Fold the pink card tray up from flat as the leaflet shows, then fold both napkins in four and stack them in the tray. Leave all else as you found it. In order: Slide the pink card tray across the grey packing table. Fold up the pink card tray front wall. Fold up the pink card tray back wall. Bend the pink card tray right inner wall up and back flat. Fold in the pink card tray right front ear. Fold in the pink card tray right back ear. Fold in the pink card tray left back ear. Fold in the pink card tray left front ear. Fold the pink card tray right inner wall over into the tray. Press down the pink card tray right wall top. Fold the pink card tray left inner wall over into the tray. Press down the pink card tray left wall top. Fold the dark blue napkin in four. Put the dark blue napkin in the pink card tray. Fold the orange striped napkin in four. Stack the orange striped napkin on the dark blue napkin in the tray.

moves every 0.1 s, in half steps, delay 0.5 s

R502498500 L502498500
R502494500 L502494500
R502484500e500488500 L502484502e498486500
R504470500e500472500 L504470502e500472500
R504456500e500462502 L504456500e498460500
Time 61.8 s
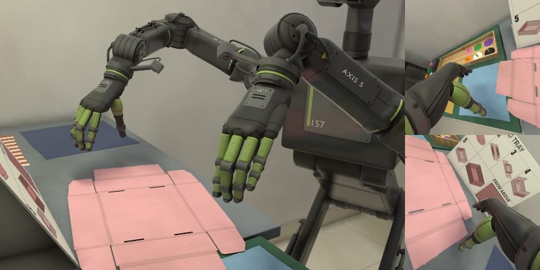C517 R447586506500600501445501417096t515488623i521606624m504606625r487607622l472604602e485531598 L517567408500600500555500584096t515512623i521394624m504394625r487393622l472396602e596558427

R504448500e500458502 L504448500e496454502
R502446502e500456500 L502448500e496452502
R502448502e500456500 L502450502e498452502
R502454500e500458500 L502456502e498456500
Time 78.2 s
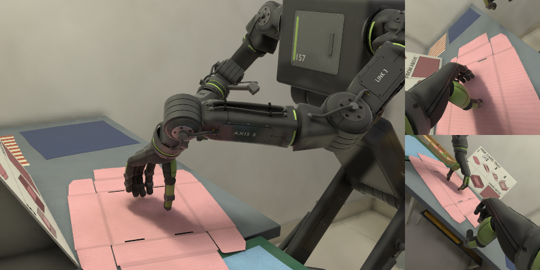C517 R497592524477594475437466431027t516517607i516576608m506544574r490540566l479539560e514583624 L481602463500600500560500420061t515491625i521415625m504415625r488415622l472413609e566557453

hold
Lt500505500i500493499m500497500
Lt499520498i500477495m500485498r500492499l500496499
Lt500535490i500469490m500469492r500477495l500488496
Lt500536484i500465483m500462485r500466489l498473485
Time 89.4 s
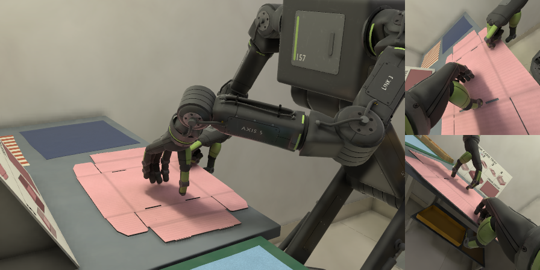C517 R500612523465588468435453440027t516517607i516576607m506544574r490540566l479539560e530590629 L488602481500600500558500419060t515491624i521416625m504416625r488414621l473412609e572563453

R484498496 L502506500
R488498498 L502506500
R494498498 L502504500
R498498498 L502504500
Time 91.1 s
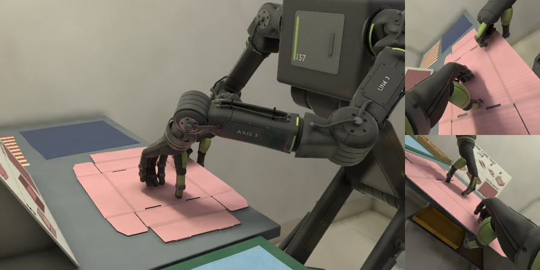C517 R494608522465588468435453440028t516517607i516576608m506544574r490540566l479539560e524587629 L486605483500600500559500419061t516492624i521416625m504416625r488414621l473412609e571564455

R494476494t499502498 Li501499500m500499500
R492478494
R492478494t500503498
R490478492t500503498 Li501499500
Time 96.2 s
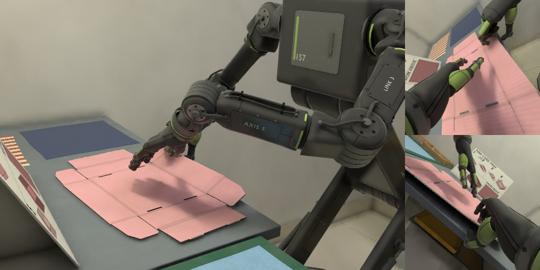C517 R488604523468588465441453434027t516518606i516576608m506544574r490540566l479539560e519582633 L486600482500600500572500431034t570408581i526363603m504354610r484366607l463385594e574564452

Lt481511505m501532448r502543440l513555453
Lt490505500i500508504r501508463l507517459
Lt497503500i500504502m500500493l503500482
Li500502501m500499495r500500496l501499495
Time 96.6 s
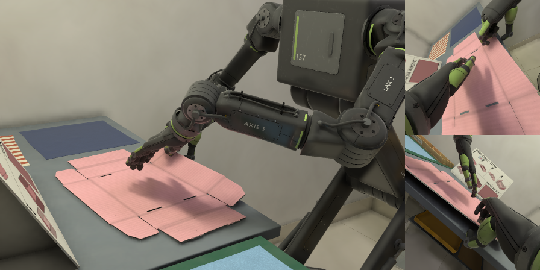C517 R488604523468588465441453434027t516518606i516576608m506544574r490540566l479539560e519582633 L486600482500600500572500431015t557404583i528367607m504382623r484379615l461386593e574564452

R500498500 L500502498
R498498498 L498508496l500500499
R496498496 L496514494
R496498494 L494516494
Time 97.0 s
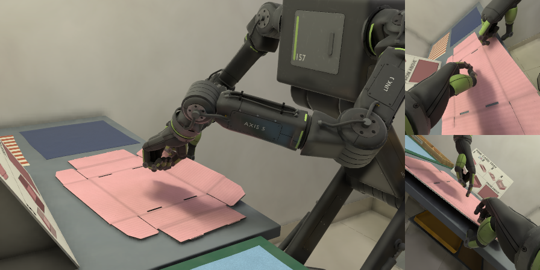C517 R488604523468588465441453434027t516518606i516576608m506544574r490540566l479539560e519582633 L486600482500600500572500431000t534420594i529388621m505461569r490462562l477463560e574564452

R494498494 L494512496
R494498492 L496510498
R492498492 L500508498
R494498494 L502508498
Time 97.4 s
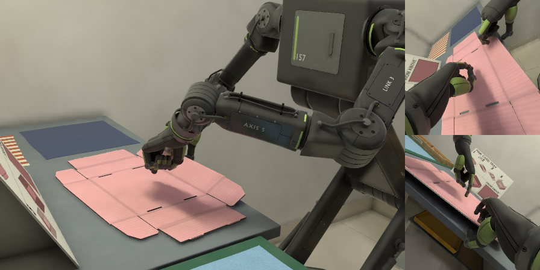C517 R488604523468588465441453434027t516518606i516576608m506544574r490540566l479539560e519582633 L485601481500600500572500431000t533422594i529390622m505460564r490463558l478462555e574564452

R494498494 L502506498
R494498492 L502504500
R494498494 L502504502
R496498496 L502506500
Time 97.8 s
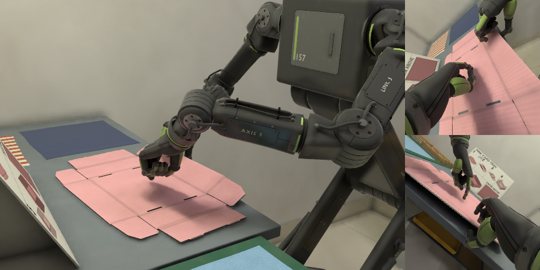C517 R486604522468588465441453434027t516518606i516576608m506544574r490540566l479539560e518582631 L484605480500600500572500431000t533422594i529390622m505460564r490463558l478462555e573565454

R498498498 L502506500
R500498498
hold
Li500501500
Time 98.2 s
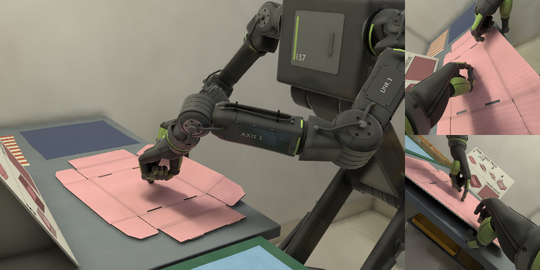C517 R484604520468588465441453434027t516518606i516576608m506544574r490540566l479539560e517582630 L484606480500600500572500431000t533422594i529390622m505460564r490463558l478462555e573565454

hold
R502496500
R500492500
R498488498
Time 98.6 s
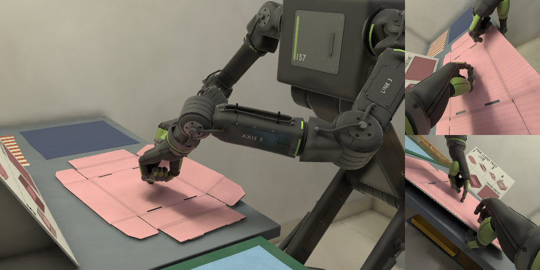C517 R484604520468588465441453434027t516518606i516576608m506544574r490540566l479539560e516582629 L484607480500600501572501431000t533422594i529390621m505460564r490463558l478462555e573566454

R498486498
R496482496
R496482494
R496482494 Li500502501
R494482494
R492482492
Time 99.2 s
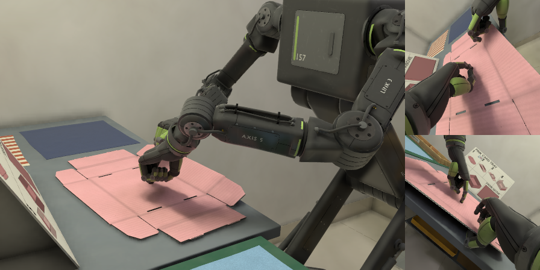C517 R483603519468588465441453434027t516518607i516576608m506544574r490540566l479539560e516582629 L484607480500600501572501431000t533422594i529390621m505460564r490463558l478462555e573566454

R492484492t500501499
R494484492
R492484490e482492491
R492486490
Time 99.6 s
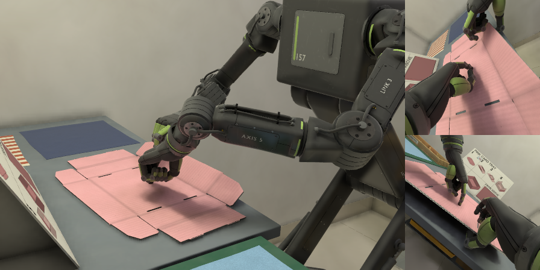C517 R482601519468588465441453434028t516517607i516576608m506544574r490540566l479539560e514582627 L484607480500600501572501431000t533422594i529390621m505460564r490463558l478462555e573566454

R490486490t501502499 Li501503501
R490486488
R490488488
R490490490t501502498 Li502503501
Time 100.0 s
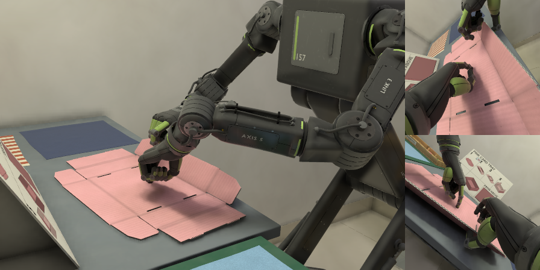C517 R480598517468588465441453434028t516517607i516576608m506544574r490540566l479539560e512581626 L483607480499600501572501431000t533422594i528389621m505460564r490463558l478462555e573566454

R492490492
R496490494 Li504504502
hold
Rt500502499
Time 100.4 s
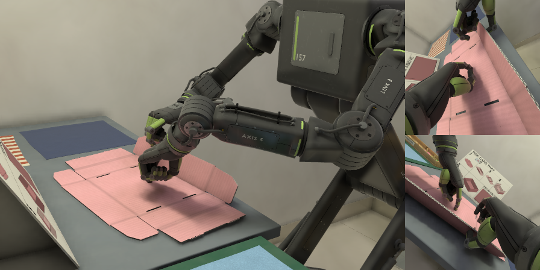C517 R478596515468588465441453434028t516517607i516576608m506544574r490540566l479539560e509580624 L483607480499600501572502431000t533422594i527389621m505460564r490463558l478462555e573566454

hold
hold
R500496498t499501499 L506510502i504504501
L506512502
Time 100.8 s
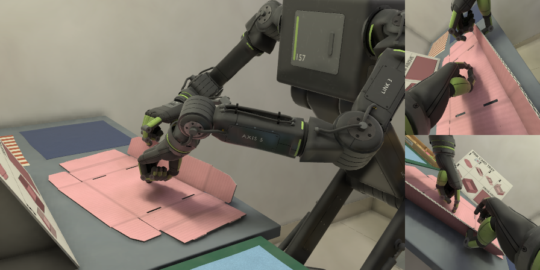C517 R476595514468588465441453434027t517518606i516576608m506544574r490540566l479539560e508579622 L483607480499600501573502431000t533422594i527389621m505460564r490463558l478462555e573566454

R500498496 L508514502
R498498494 L508514504
R494496492 Li503505501
R492494488
R490494488
R490494488
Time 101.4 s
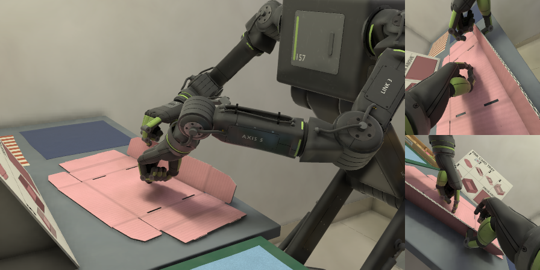C517 R476595514468588465441453434027t516518607i516576608m506544574r490540566l479539560e508579622 L483607480499600501573502431000t533422594i529389621m505460564r490463558l478462555e573566454

R490496486 Li503505502
R488496486 Li502506502
R490496488
R488498488
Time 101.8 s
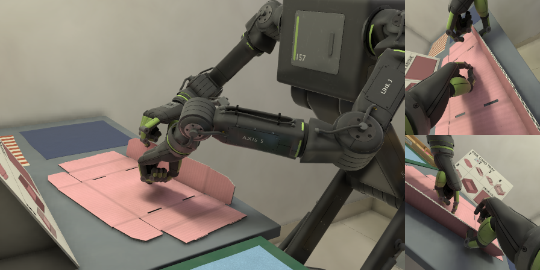C517 R475595512468588465441453434027t516518606i516576608m506544574r490540566l479539560e507580620 L483607480498600501573502432000t533422594i529390621m505460564r490463558l478462555e573566454

R488500488
R490500488
R492502490t500501499
R494502492 Li502506502
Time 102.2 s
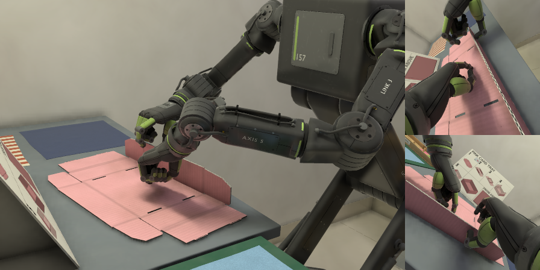C517 R472594510468588465441453434027t516518606i516576608m506544574r490540566l479539560e506580618 L483607480498600502573502431000t533422594i529390621m505460564r490463558l478462555e573566454

hold
hold
Li502506503
hold
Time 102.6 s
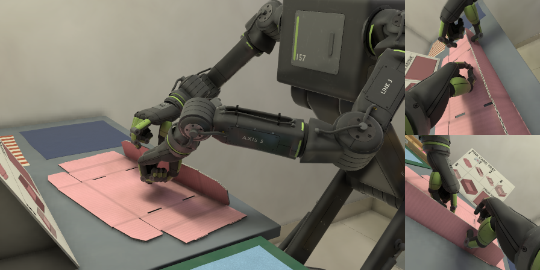C517 R470595508468588465441453434027t516518606i516576608m506544574r490540566l479539560e505579616 L483607480498600502573502431000t533422594i529390621m505460564r490463558l478462555e573566454

hold
R496502498 Li501506502
R494502494
R492502492500500500500t500499500
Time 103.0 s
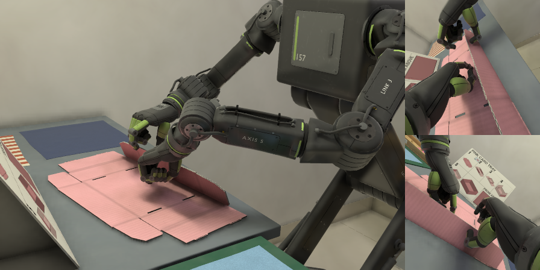C517 R469595507468588465441453434027t516518606i516576608m506544574r490540566l479539560e505580615 L483607480498600502573502431000t533422594i529390621m505460564r490463558l478462555e573566454

R494502494
R500500500 L506510500496502496500i502505501
R506498506
R512498512
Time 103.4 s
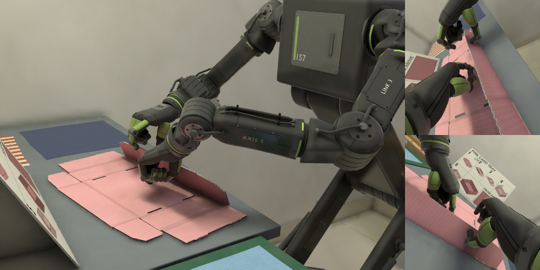C517 R469595507468588465441453434027t516518606i516576608m506544574r490540566l479539560e505580615 L483607480498600502573502431000t533422594i529390622m505460564r490463558l478462555e573566454

R516496516
R519500517 Li501505502
R519502517
R521504517t499500500
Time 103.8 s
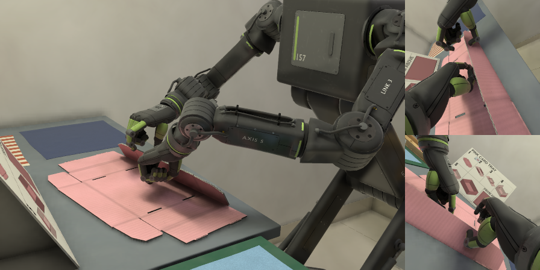C517 R468595506469588465441453434028t516517606i516576608m506544574r490540566l479539560e505579614 L483607480498600502573502431000t533422594i529390622m505460564r490463558l478462555e573566454

R521504517 Li500506502
R516504514
R510502510
R506500506
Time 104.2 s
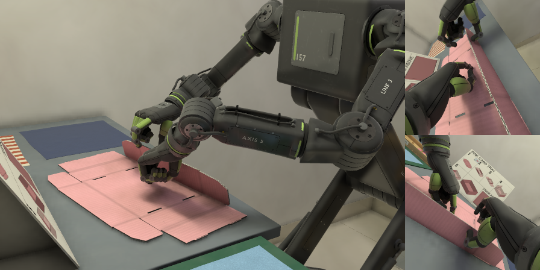C517 R471594509468588465441453434027t516518606i516576608m506544574r490540566l479539560e506580617 L483607480498600502573502431000t533422594i529390621m505460564r490463558l478462555e573566454

hold
hold
R504502502
R508504506e500496508
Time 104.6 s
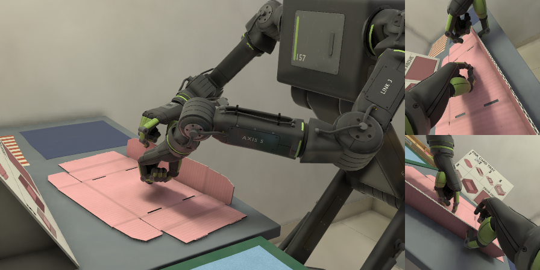C517 R475595512468588465441453434028t516517606i516576608m506544574r490540566l479539560e508580620 L483607480498600502572502431000t533422594i529390621m505460564r490463558l478462555e573566454

R512508510
R514512512t501500500
R514518512
R512518510
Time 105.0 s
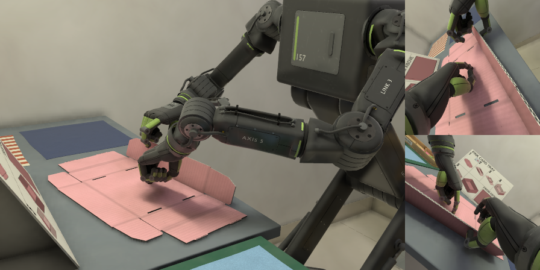C517 R475595513468588465441453434028t516517606i516576608m506544574r490540566l479539560e509580621 L483607480498600502572502431000t533422594i529390621m505460564r490463558l478462555e573566454

R510514508
R508510506
hold
hold
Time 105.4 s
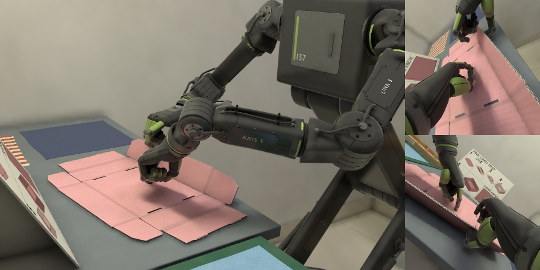C517 R478598515469588465441453434028t516517606i516576608m506544574r490540566l479539560e510580623 L483607480498600502572502431000t533422594i529390621m505460564r490463558l478462555e573566454

hold
L506504500
L508496500
L506490500
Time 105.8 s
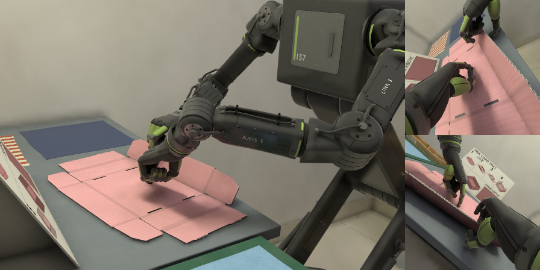C517 R480601517469588465441453434028t516517606i516576608m506544574r490540566l479539560e512581625 L483607480498600502572502431000t533422594i529390621m505460564r490463558l478462555e573566454

L502486498i500504501
L494488490
L483492482i500497499
L479496479i500495498
L479498479
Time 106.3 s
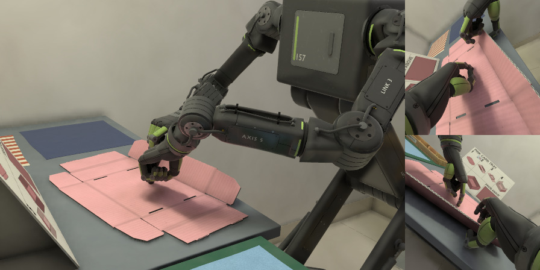C517 R479601517469588465441453434028t516517606i516576608m506544574r490540566l479539560e513581625 L484607480499600501572501431000t533422594i529393622m505460564r490463558l478462555e573566454

L485502482
L492504490
L498508496
L502510500
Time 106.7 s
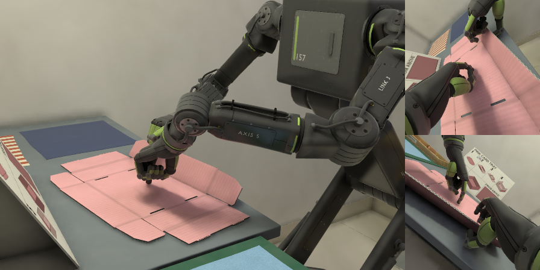C517 R479601517469588465441453434028t516517606i516576608m506544574r490540566l479539560e513581625 L481605477500600500572500431000t533422594i529394622m505460564r490463558l478462555e571564454

L502512500
L502512500i499501501
hold
hold
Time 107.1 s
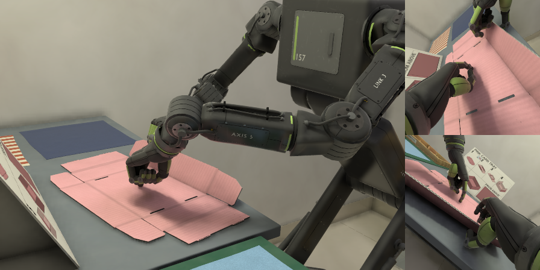C517 R479601517469588465441453434028t516517606i516576608m506544574r490540566l479539560e513581625 L478606474500600500572500431000t533422594i529391621m505460564r490463558l478462555e568562456

R498494498 L502512500i499500500
R496490498
R494484496
R494482492
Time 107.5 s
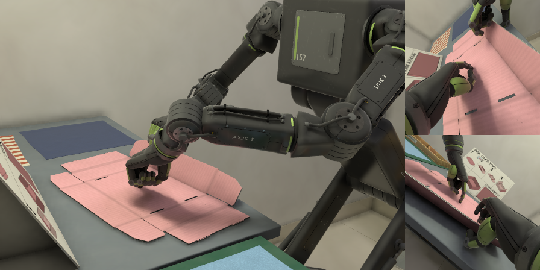C517 R480601517469588465441453434028t516517606i516576608m506544574r490540566l479539560e513581625 L478607474499600501572502431000t533422594i529390621m505460564r490463558l478462555e568563456

R492480490 Li498501501
R488484488
R486486488
R486486486
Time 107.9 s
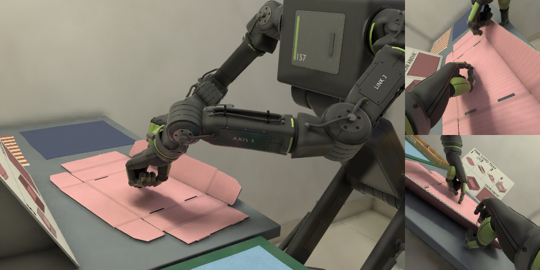C517 R479600516469588465441453434028t516517606i516576608m506544574r490540566l479539560e512581625 L478608474499600502572502431000t533422594i529390621m505460564r490463558l478462555e568563456

R486488486 Li500503502
R486488484t499501500 Li500504502
R486492484
R484494484
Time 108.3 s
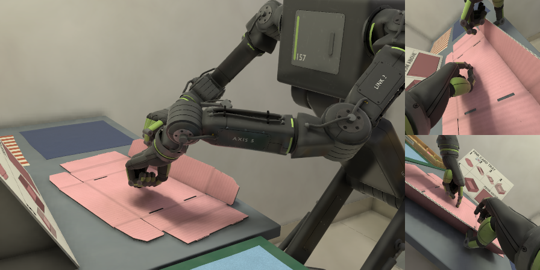C517 R476597514469588465441453434028t516517607i516576608m506544574r490540566l479539560e510580622 L478608474498600502572502431000t533422594i528388621m505460564r490463558l478462555e568563456

R484498484
R484500484t500502499 Li502505501
R486502484
R486502484
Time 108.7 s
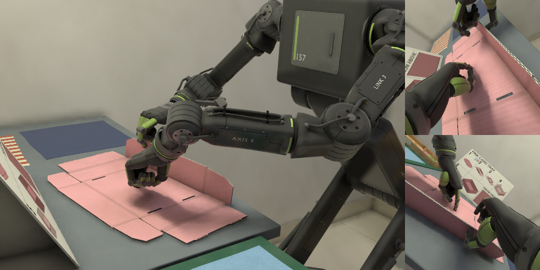C517 R473595511469588465441453434028t516517607i516576608m506544574r490540566l479539560e507580619 L477608474498600502572502431000t533422594i527388621m505460564r490463558l478462555e568563456

R488504486 Li503506502
R492502490t500501499 Li503507503
R496502494
R498500498 L508508502i503508503
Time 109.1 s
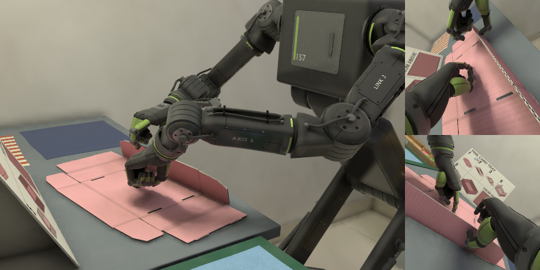C517 R469595508469588465441453434028t516517607i516576608m506544574r490540566l479539560e506580616 L477608474498600501572502431000t533422594i527388621m505460564r490463558l478462555e568563456

hold
Li503508502
Li503508502
R498502496 Li503508503
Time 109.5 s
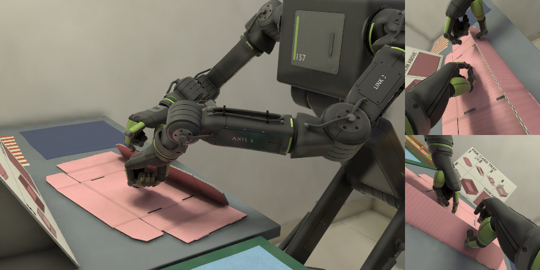C517 R467596505469588465441453434027t516518606i516576608m506544574r490540566l479539560e505580613 L477608474498600501573502431000t533422594i528388620m505460564r490463558l478462555e568563456

R494504494 Li503508503
R494504494 Li502509503
Re494496500
hold
hold
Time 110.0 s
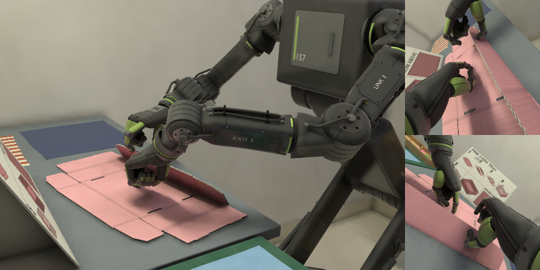C517 R467596505469588465441453434027t516518606i516576608m506544574r490540566l479539560e505580613 L477608474498600501573502431000t533422594i529389621m505460564r490463558l478462555e568563456

R498504496
R494506494
R494504494
hold
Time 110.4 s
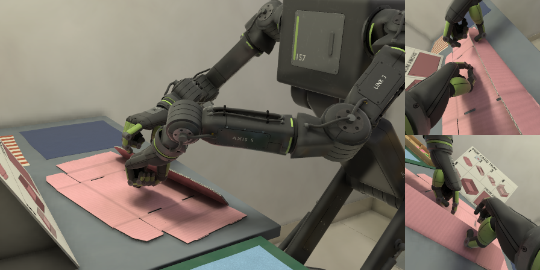C517 R466596504469588465441453434027t516518606i516576608m506544574r490540566l479539560e504579612 L477607474498600502573502431000t533422594i529390621m505460564r490463558l478462555e568563456

R500502500
Rt500499500
Li501509503
hold
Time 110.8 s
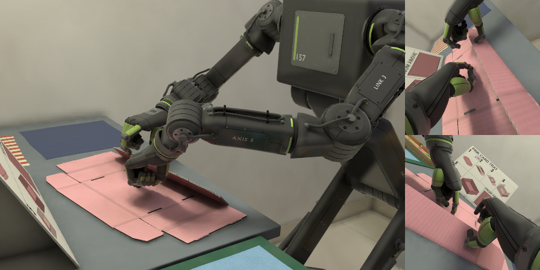C517 R465597503469588465441453434027t516518606i516576608m506544574r490540566l479539560e504579611 L477607474498600502573502431000t533422594i529390621m505460564r490463558l478462555e568563456

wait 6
Li501509502
hold
hold
Li501509503
Li500510503
hold
Rt500500501
hold
hold
Li501510503
hold
hold
Rt500499500
Li501510504
